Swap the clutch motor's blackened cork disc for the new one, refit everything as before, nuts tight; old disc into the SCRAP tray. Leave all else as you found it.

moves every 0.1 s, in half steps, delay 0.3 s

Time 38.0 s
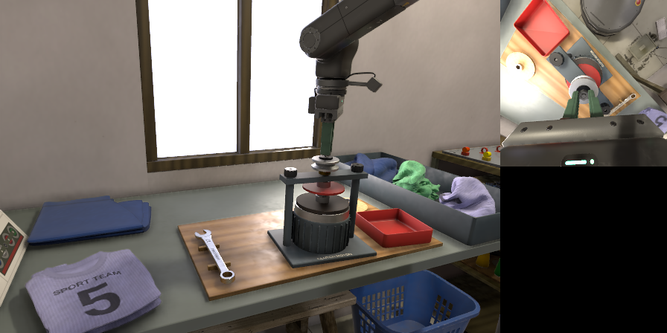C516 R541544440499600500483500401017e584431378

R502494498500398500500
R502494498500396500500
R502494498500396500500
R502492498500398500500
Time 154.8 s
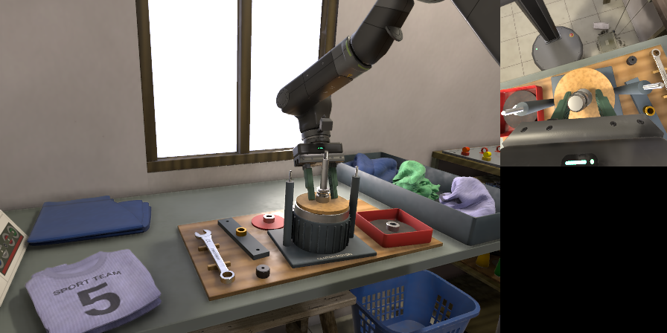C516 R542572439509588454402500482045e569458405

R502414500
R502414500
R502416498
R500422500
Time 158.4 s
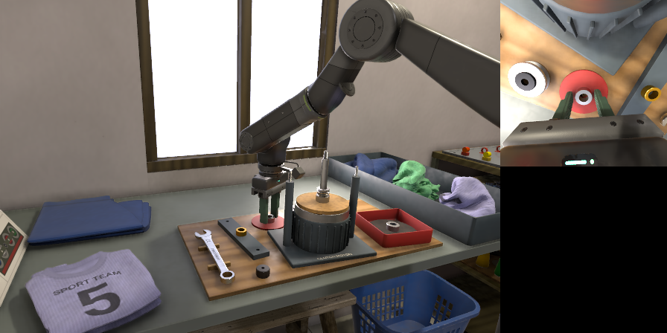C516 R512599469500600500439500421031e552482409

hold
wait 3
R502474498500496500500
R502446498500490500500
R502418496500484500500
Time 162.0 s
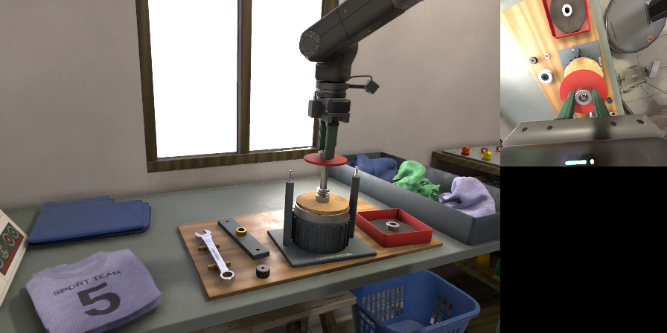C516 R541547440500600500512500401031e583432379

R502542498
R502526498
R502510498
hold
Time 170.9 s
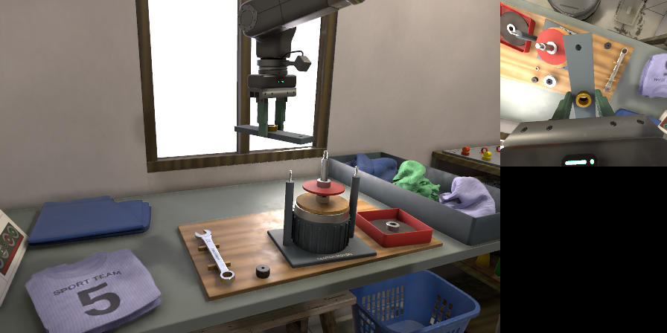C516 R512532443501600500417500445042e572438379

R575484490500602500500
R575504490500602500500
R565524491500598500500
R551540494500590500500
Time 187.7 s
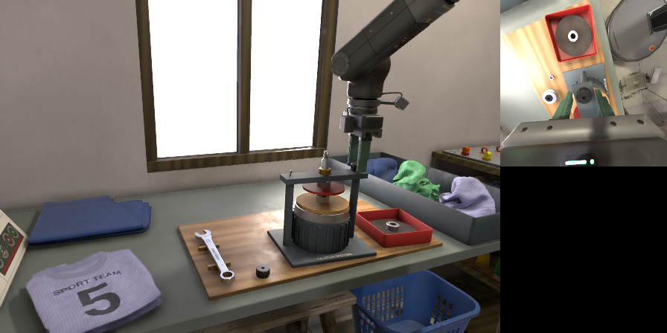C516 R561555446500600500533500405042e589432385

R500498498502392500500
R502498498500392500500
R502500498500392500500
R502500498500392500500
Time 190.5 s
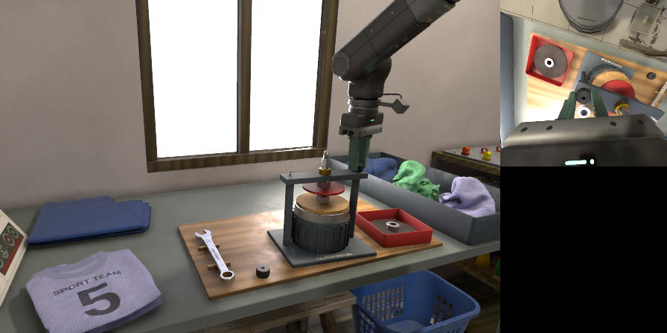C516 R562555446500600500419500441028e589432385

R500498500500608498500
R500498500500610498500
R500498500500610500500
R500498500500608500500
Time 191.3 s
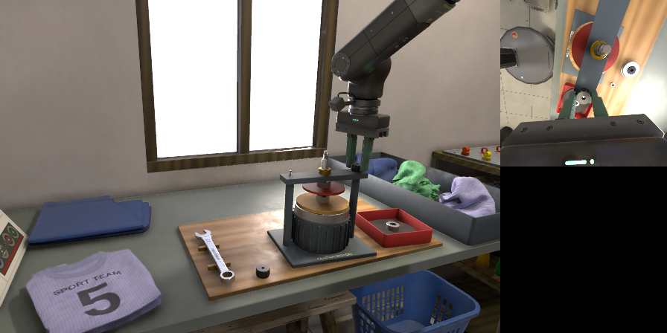C516 R562555446500600500456500590028e589432384

R500498498498606500500
R500498498500592500500
R500498498500574500500
R500498498498542500500
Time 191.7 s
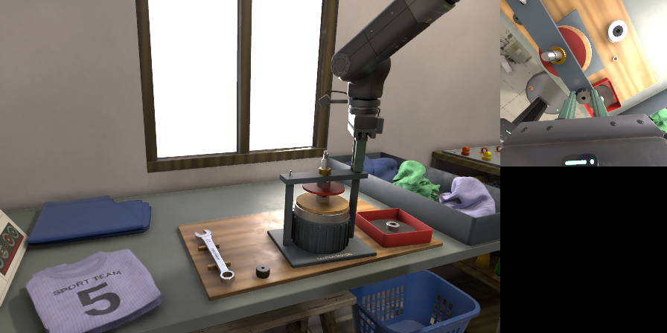C516 R562555446500600500536500593028e589432385

R500498498500514500500
hold
hold
R500498498500498500514
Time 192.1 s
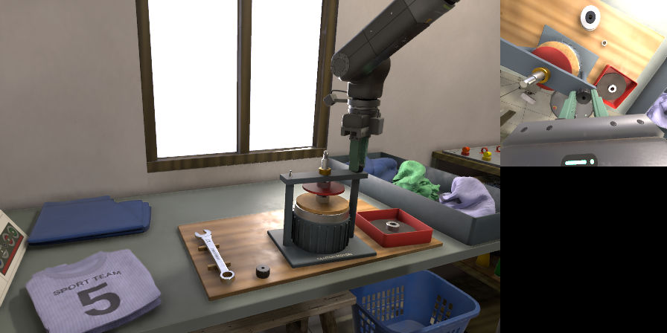C516 R562555446500600500566500575028e589432385

R500498498500494500500
R500498498498482500500
R500498498498464500500
R502500498500434500500
R502500498500406500500
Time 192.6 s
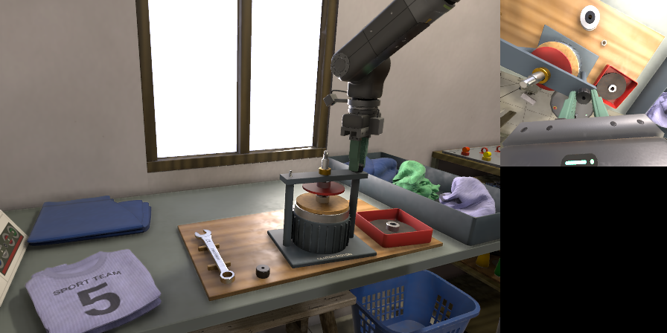C516 R562555446500600500563500577030e589432385

R502498498500394500500
R502498498500392500500
R502498498500392500500
R502498498500392500500
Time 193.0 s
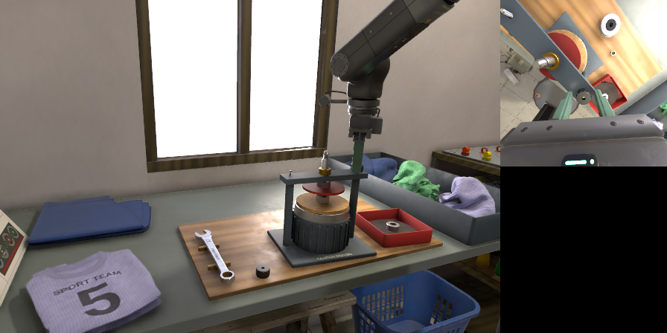C516 R561555446501600500513500599042e589432385

R500500498500392500500
R500500500500392500500
R502498500500392500500
R502498498500392500500
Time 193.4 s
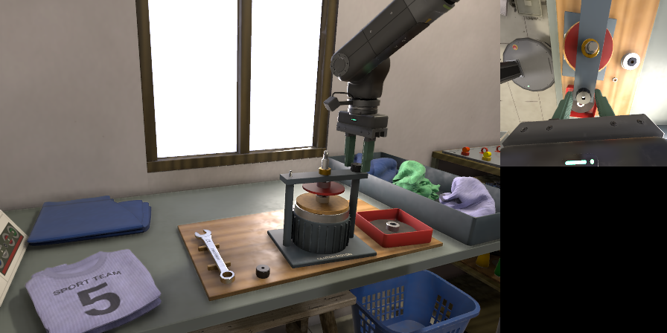C516 R561555446501600500444500583042e589432384

R502498498500392500500
R500498498500392500500
R500498498500392500500
R502498498500392500500
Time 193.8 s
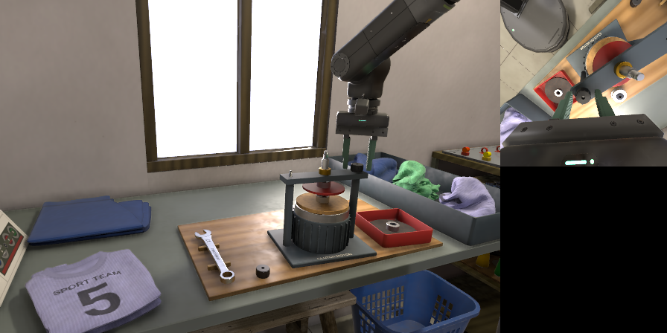C516 R561555446500600500400500505042e589432385

R502498498500392500500
R502500498500392500500
R500500498500392500500
R500498500500392500500
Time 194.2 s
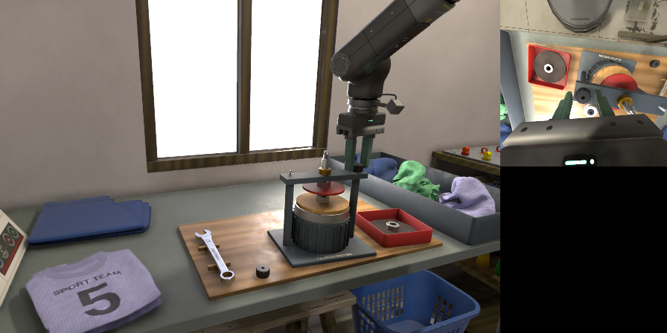C516 R562555446500600500428500431042e589432384

R502498498500390500500
R502498498500392500500
R502498498500392500500
R500500498500392500500
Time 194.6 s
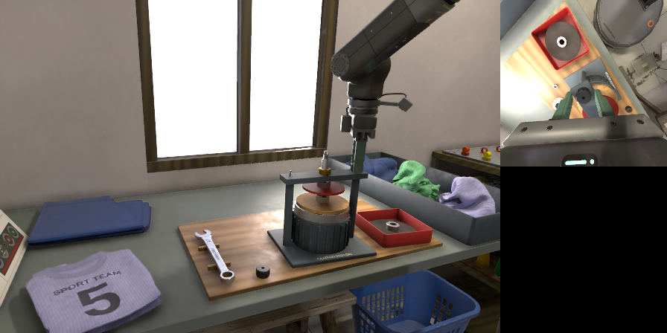C516 R561555446500600500502500400042e589432385

R500500498502392500500
R502498498502392500500
R502498498500392500500
R502498498500392500500
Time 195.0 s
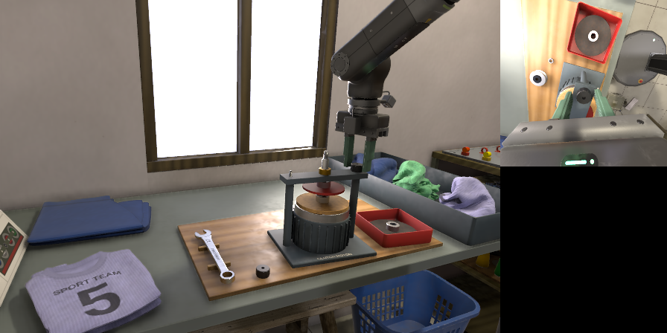C516 R561555446500600500575500433042e589432385

R502500500500392500500
R502498498500398500460
R500498498500436500460
R500498498500476500460
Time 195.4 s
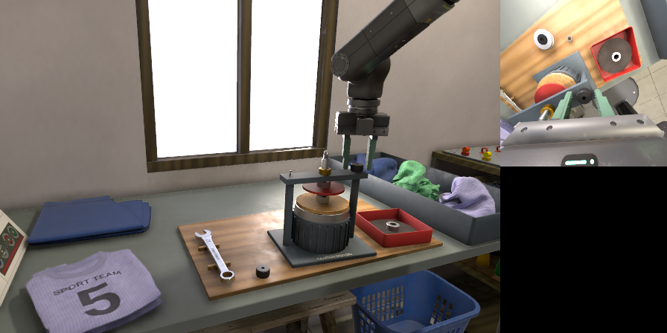C516 R561555446500600500600500509042e589432385

R502500498500498500500
R502500498500510500464
R500500498500534502500
R500500498500562502500
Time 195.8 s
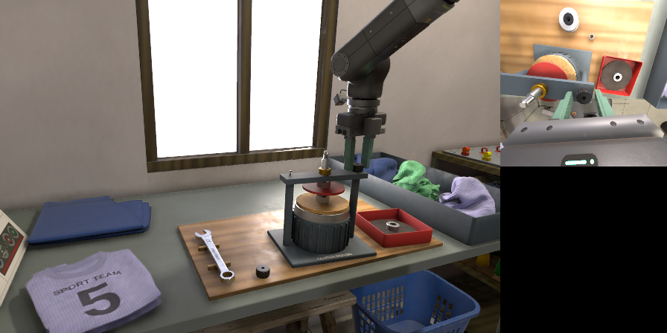C516 R562555446500600500588500547029e589432385

R500500498500586500500
R500500498500600502500
R500500498500606502500
R500500498500608500500
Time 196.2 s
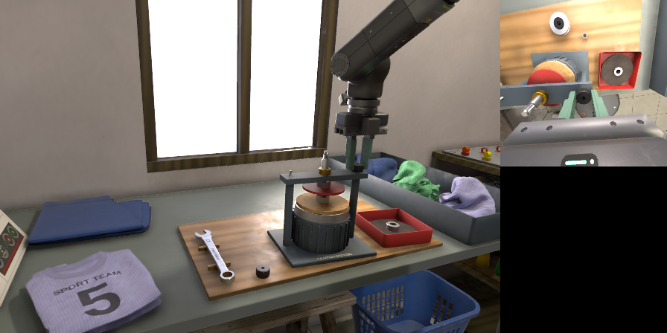C516 R562555446500600500599500515028e589432385

R500500498500610500500
R500500498502610500500
R500500498502608500500
R500500498500608500500
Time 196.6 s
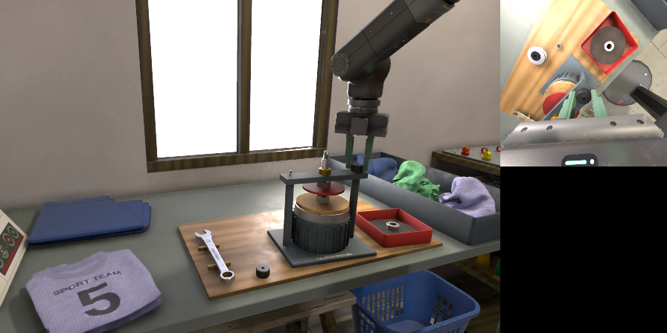C516 R562555446500600500579500439028e589432385

R500500498500608500500
R500500498502608500500
R500500500500608500500
R500500500500608500500
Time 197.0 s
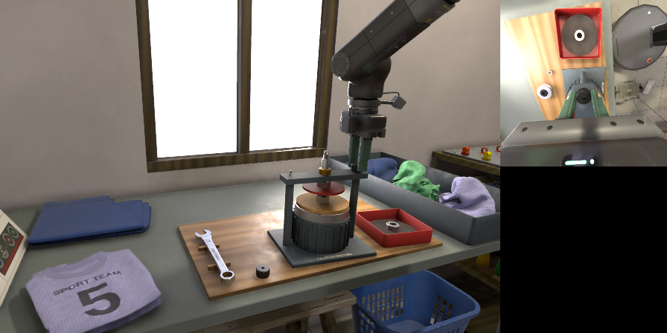C516 R562555446500600500509500400028e589432385

R500500500500610500500
R500500500500610500500
R500500500500608498500
R500500500500608498500
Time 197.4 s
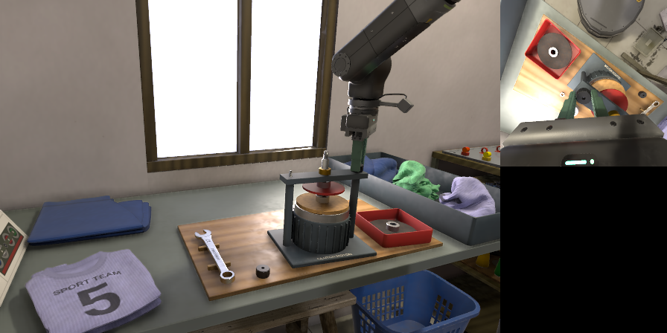C516 R562555446500600500441500419028e589432385

R500500500500608500500
R500500500500608500500
R500500500500608500500
R500500500500608500500
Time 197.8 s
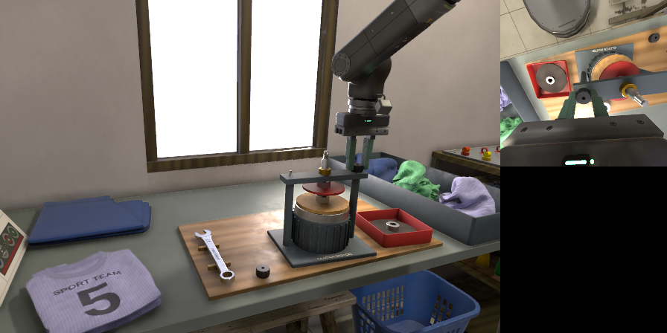C516 R562555446500600500400500499028e589432385

R500500500500610500500
R500500500500610500500
R502500500498610500500
R502500500498612500500
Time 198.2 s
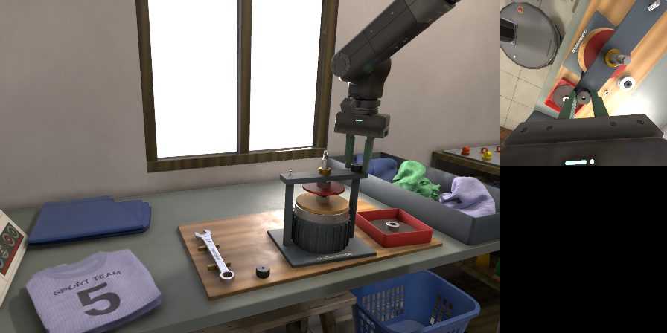C516 R561555446500600500431500572028e589432385

R500500498500614500500
R500500498500610500500
R500500498500598500500
R502500498500582500500
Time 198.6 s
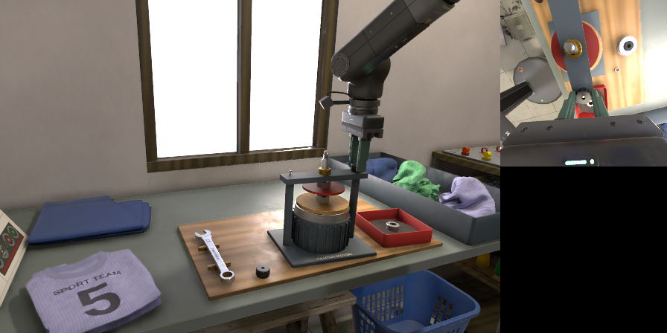C516 R562555446500600500504500600028e589432385

R502500498500550500500
R502500498500522500500
hold
hold
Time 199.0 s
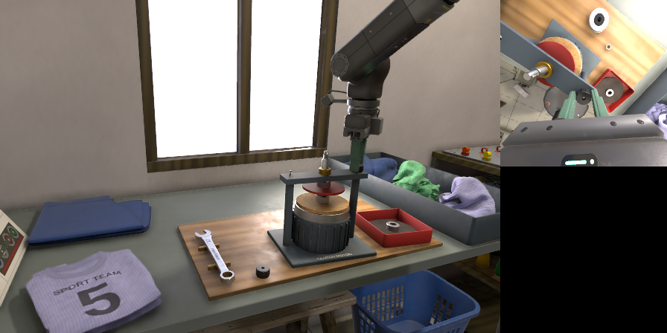C516 R561555446500600500558500581029e589432385

R502498498500504500514
R502498498500504500500
hold
hold
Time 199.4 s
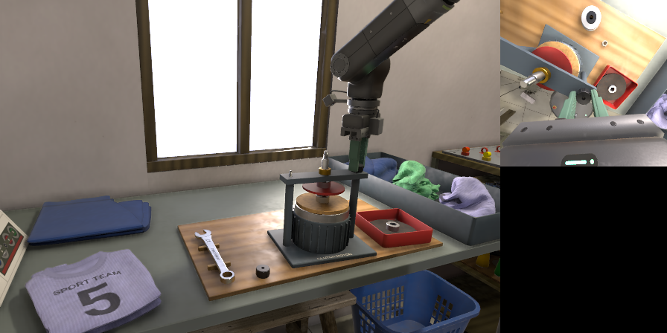C516 R561555446500600500564500577028e589433385

hold
hold
R500500498
hold
hold
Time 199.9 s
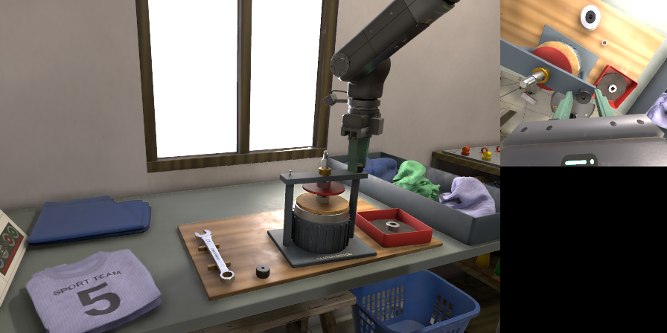C516 R562555446500600500565500576042e589432385

hold
R502472498500496500500
R498444496500486500500
R483424487500456500500
R464420475500422500500
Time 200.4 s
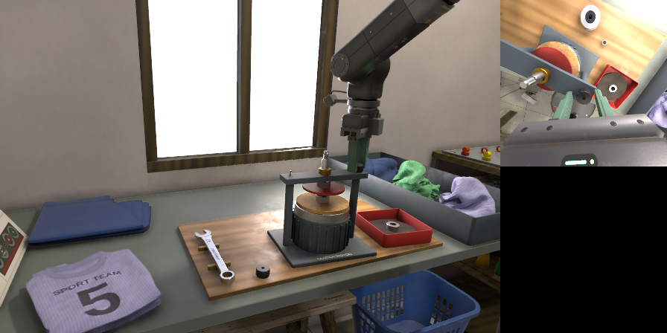C516 R561553446500600500564500576042e590432384

R445438460500404500500
R430464447500400500500
R420488442500398500500
R418506442500398500500
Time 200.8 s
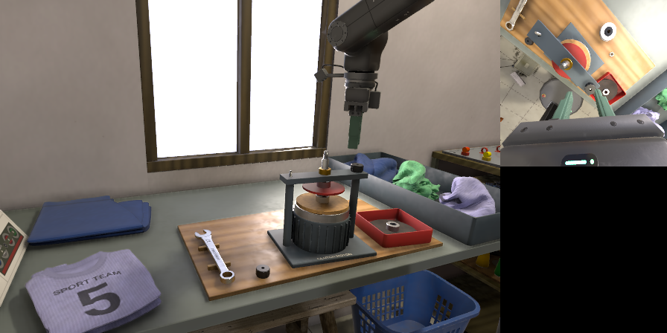C516 R554538441500600500519500598042e593427375

R420524444498398500500
R424534444498398502500
R426546446500398502500
R430556449500400500500
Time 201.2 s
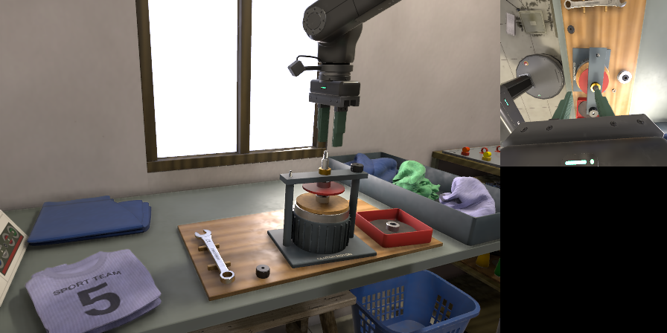C516 R536539428501600500444500583042e586428370

R435566453500400500500
R441572456498400502500
R449580460498404502500
R454586467500406502500
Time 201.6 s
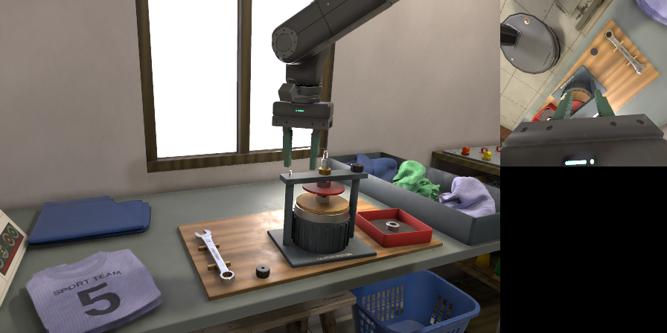C516 R522549418501600501405501530042e576432369

R462592473500408502500
R470596478500408500500
R479598482500412500500
R489594487500418502500
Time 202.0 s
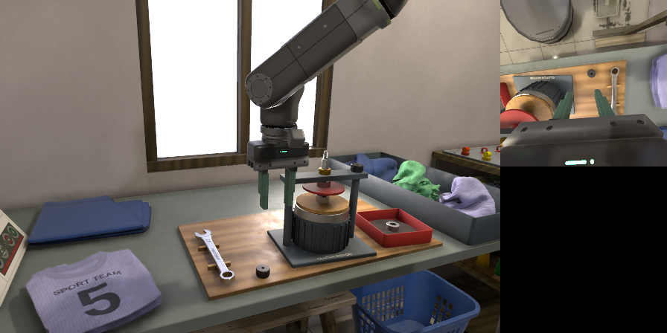C516 R509570409500600500413500451042e558444370

R496576494500436502500
R500552498500456502500
R500526498500476500500
hold
